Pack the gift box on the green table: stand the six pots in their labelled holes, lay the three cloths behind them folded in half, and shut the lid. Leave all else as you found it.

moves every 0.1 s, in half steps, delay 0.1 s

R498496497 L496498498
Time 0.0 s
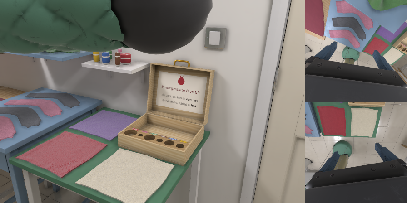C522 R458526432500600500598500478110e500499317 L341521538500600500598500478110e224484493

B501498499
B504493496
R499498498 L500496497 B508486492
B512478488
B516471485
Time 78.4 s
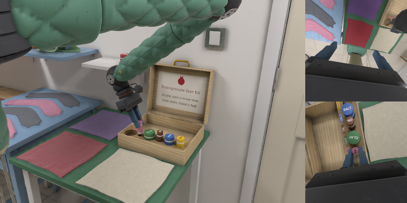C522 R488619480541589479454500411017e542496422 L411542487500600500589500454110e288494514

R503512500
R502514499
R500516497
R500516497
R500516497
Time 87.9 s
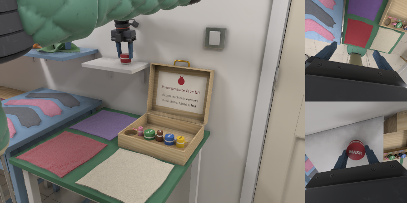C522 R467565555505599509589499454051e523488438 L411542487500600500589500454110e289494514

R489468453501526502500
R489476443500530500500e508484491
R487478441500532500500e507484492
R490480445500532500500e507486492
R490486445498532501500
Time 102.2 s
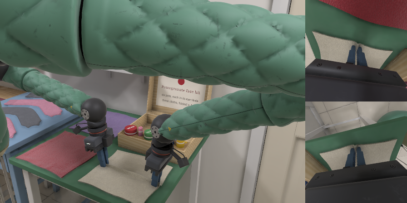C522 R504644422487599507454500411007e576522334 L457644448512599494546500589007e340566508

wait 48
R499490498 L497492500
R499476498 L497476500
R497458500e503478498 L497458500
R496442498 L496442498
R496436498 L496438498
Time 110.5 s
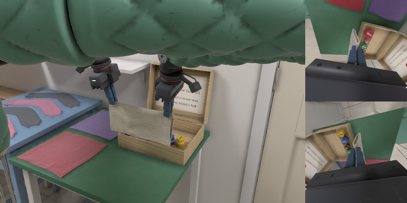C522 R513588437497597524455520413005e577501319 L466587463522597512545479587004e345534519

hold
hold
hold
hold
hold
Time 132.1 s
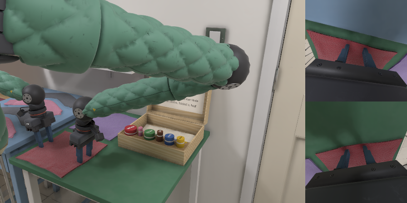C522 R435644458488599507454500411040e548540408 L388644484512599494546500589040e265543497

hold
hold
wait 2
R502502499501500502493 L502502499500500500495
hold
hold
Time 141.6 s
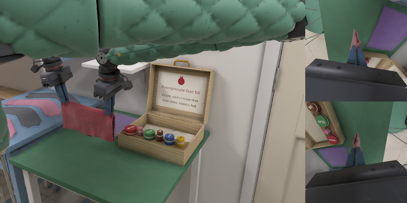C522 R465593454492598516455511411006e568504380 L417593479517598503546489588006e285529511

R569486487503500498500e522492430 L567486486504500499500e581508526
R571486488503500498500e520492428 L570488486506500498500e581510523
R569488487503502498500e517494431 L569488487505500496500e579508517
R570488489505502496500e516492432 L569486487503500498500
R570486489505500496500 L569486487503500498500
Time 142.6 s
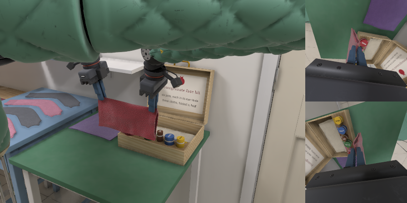C522 R503588448496597523455519413006e577501339 L455588473521597510545482587006e327532520

R564492521503500498500e501500482 L566492520503500498500
R564494526503500498500e501500489 L564494526503500498500
R561494529503500498500e500498500 L561494529505500496500
R554494537505500496500e500496513 L552494538
R544496547 L542494548505500496500
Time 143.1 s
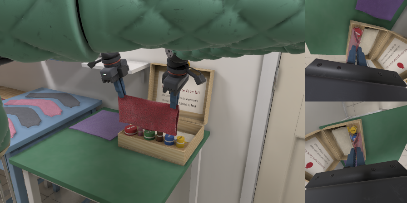C522 R519587453497597525455522413006e577499332 L472587479522597513545478587006e343531520

R536496556503500498500 L536496556505500496500
R531496562505500496500 L531496562
R529496563505500496500 L529498563503500498500
R529496563506500498500e494500558 L529498563506500498500
R531500562 L529500561506500498500e524494499
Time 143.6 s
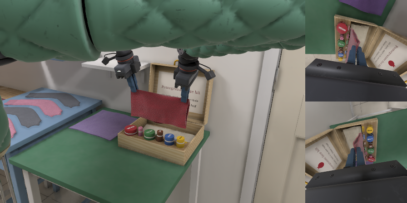C522 R531587470499596529456526414006e577499340 L484587496524596516545475586006e348530520

R531504559505500496500 L529504561505500496500
R528514559505500496500 L529512561505500496500
R525522559505500496500 L527524560505500496500
R527524558506502498500 L525526559505500496500
R526526556506502498500 L526526556506500498500
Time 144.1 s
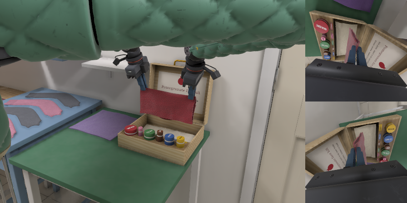C522 R540591487501595533457530415006e576500352 L492591513526595520544470585006e352530519

R524534547505500496500e489520557 L523534546506500498500
R518540536505500496500 L518540536505500496500
R509526521 L506528521
L499508506
hold
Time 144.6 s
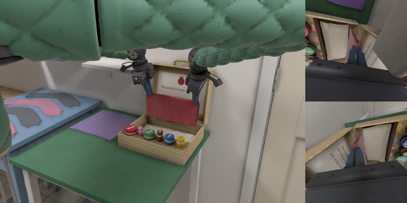C522 R545600497503593536457533416006e574504362 L497600523527594522544467584006e356534518

hold
hold
hold
R496498501 L496498501
hold
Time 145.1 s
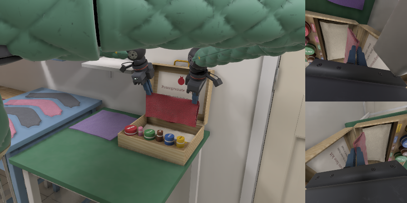C522 R545600497503593536457534416006e574504362 L497600522528593523544467584006e356534518

L494496499
R496496498
hold
hold
R502524509 L502524509
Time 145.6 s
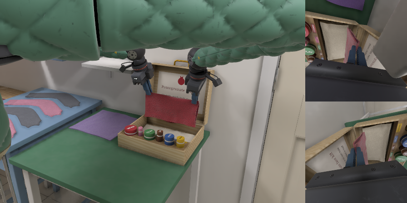C522 R545600497503593536457533416006e574504362 L497600523528593523544467584006e355534518

R506550518502500499500 L506550518502500499500
R507546515 L507548515
R503524508 L502524509502500499500
R500506503 L498506504
R496496498
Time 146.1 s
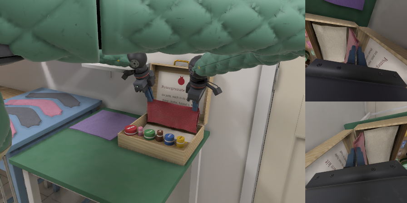C522 R547609501503593536457534416006e573509366 L499609526528593523544466583006e357538516

hold
hold
hold
hold
hold
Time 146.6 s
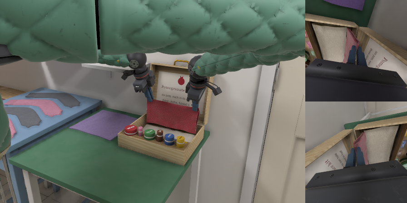C522 R546609500503593537457534417006e573509366 L498609526528593524543466583006e357538516

hold
hold
hold
hold
hold
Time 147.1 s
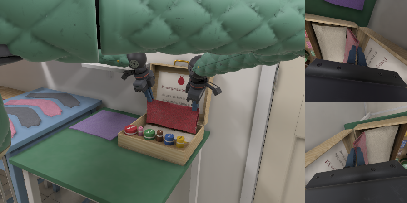C522 R546609500503593537457534417006e573509366 L498609526528593524543466583006e357538516

hold
hold
hold
hold
R495502494 L495502494
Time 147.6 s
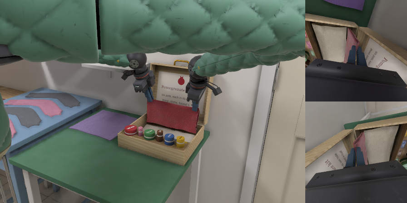C522 R546609500503593536457534417006e573509366 L498609526528593524543466583006e357538516

R491510489 L493510488
R489518483498500501500e495510516 L489518483498500501500
R488524479497500502500 L487524480497500502500
R486524475496500501500 L484526477495500504500
R485524474496500501500 L485524474494500502500
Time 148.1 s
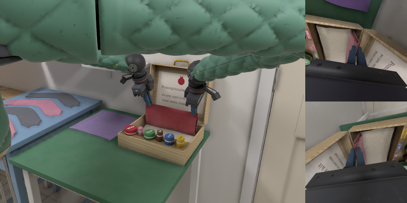C522 R545613497502593535456533416006e573510365 L497613523527594523544467584006e357541516

R484522472494500502500 L484522472496500501500
R484522472494500502500 L484522472497500502500
R485522474495500504500 L484522472495500504500
R485522474495500504500 L486522473492500503500
R484524472492500503500 L485524474492500503500
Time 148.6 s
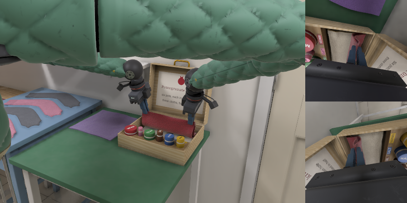C522 R541621490500595531455527415006e573513363 L493621515525595518545473585006e355545515

R484524472492500503500 L485524474492500503500
R485522474492500503500 L485524474492500503500
R485524474491500505500 L485524474491500505500
R485526474489498506500 L485526474491500505500
R485526474488498504500e493512523 L485526474489500506500
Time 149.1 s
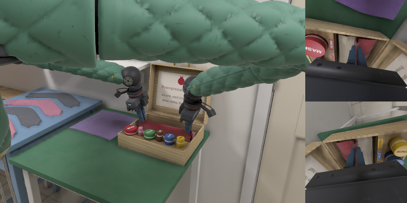C522 R537628483496597523455519413006e573515362 L489628508521597510545481587006e354549514

R485524474488500504500e493510523 L484524472488500507500
R484520472488500507500 L484520472488500507500
R487514477489500506500 L487514477491500505500
R492504486494500502495 L492506486494500502500
R494500492 L495500494496500501500
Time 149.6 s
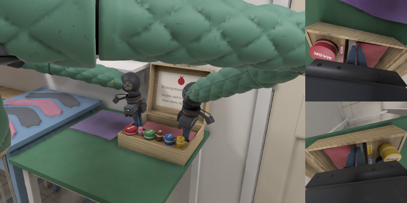C522 R534635477491599514455508411005e573517364 L486634502516599501546492588006e354553512

hold
R499496498
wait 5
L496496498
hold
hold
hold
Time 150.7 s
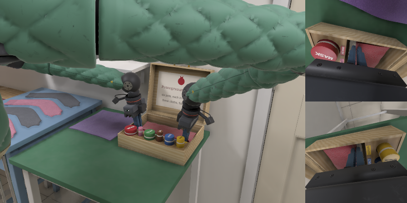C522 R534635476491599513455508411004e573517364 L486635502516599500546493588006e353553512

R499496498500500500514 L497496500500500500512
hold
hold
R496496498
hold
hold
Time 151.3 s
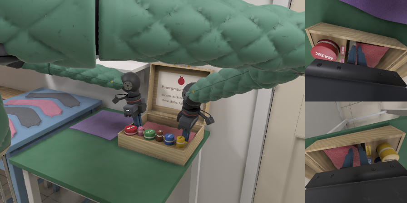C522 R534635476490599513455508411018e573517364 L486635502516599500546493588011e353553512

hold
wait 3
R497486500 L499488498
R497476500497500500500 L499478498
R499466498 L496466498498500501500
R497458500498500501503 L496458498498500501503
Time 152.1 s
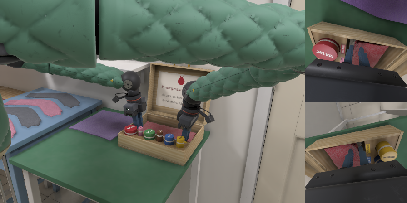C522 R534632476491599512455507411018e573516363 L486632502516599500546493588018e353552512

R496454498 L496454498498500501500
R493452498498500501505 L494454495498500501506
R494454495e499486508 L492454496
R494456495497500500503e499484508 L493454498498500501503e505480506
R492456496e498486507 L492456496e505480506
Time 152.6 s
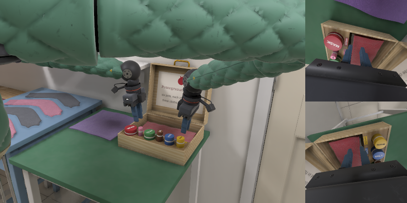C522 R533622476490599511454505411023e574511361 L485622501514599498546495589024e352547515

R492456496498500501500 L492458496e508484504
R495466496 L495466496e507490502
R496478498 L498478497497500500500
R496490498 L498490497
L497496500500500500500
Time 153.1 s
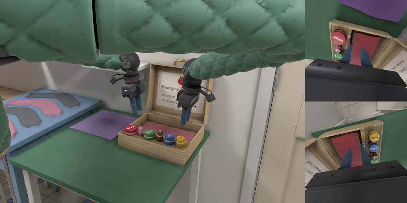C522 R532612475489599510454504411026e574507359 L484612500514599497546496589027e351542516

hold
hold
R483496488500500500503 L483496488500500500503
R464496477498500501505 L466496479498500501504
R446496466497500500500 L447496468
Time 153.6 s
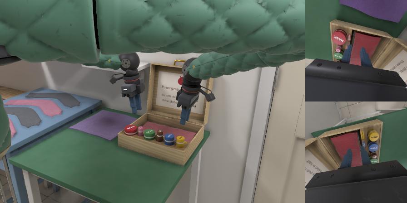C522 R531612475489599510454504411027e575507358 L483612500514599497546496589027e350542516

R432496459497500500500 L432496459497500500500
R428496457e497504510 L429498454
R427498455497502502504e497502512 L429498454497500502504
R427498455 L429498454
R428498460496500501500 L430500458497500502500
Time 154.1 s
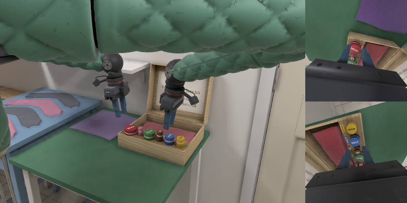C522 R514612464488599508454502411035e575507357 L466612489513599495546498589035e336543517

R427504478 L427504478
R422512500 L424512501
R419516517e481520573 L424518516
R422516523500500500503e477514578 L423520522498500501503
R420518524e473520582 L422518523
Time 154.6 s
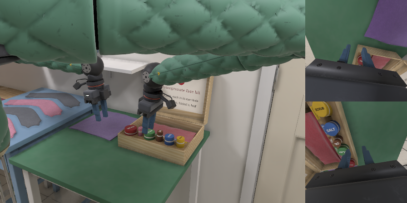C522 R494615461488599506454500411035e572510366 L447615485512599494546500589035e318543516

R420518521e472522578 L425518521
R420518521 L425518521
R423516522 L425518521
R423518522 L426518522e434492483
R424518523 L427518524e438490482
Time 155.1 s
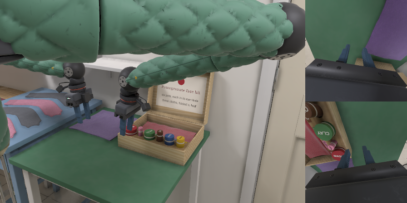C522 R473620468488599506454500411038e565515386 L427620492512599493546500589038e297542512

R423518525 L426518522500500500503e436490479
R427520524 L430520521e443494479
R437526529 L442526530e456496483
R451534538501500502500 L455534537
R464542548 L473542546
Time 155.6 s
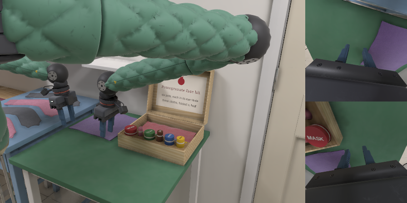C522 R453627475489599506454500411038e554522404 L408627499512599493546500589041e280539506

R476546554e455534550 L488544553
R493540559e460526544 L503538559
R511530563e469522532 L516530563
R525520564e476518524 L528522565
R532514561 L532514564
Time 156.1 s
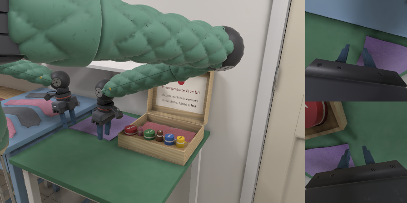C522 R449638491488599506454499411038e545529416 L405638515512599493546501589041e280542506

R526510546 L526508546
R515504526 L516502528
R506500508 L507500509
R503498500
hold
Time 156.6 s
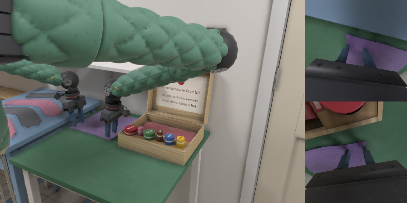C522 R454641502488599506454500411038e542531418 L411641526512599493546501589041e287543508

hold
hold
hold
R503498498 L503496498
L503496498
R502498496
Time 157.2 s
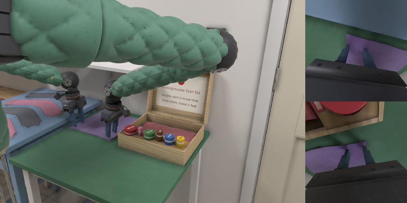C522 R454641502488599506454500411038e542531418 L411641526512599493546501589041e287543508

L500498497
hold
hold
R502500499 L502500499
R500506500 L502504499
R500510500 L502510499
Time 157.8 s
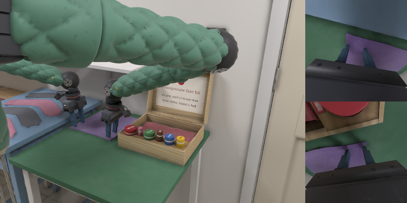C522 R455641502488599506454500411038e542531418 L411641526512599493546500589041e288544508

R500512500 L503512500502498499500
R501508502 L502508499
R500502500 L500504500501500502497
R500502500 L500502500501500502496
L502502499500500500509
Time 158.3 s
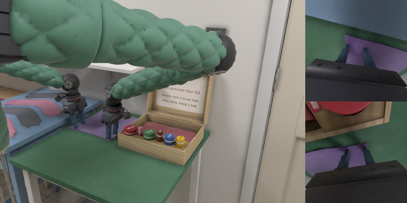C522 R455644502488599506454500411038e541533418 L412644526512599494546500589041e289545508

hold
hold
hold
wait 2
R497502492 L495502491
R493502485 L492502483
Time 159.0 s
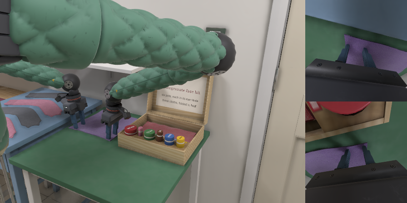C522 R455644502488599506454500411038e541533419 L412644526512599494546500589040e289545508

R486502473 L485502471
R481502462 L482502461e492500496
R478502456 L480502458
R478502456 L480502455
R480502458 L480502458
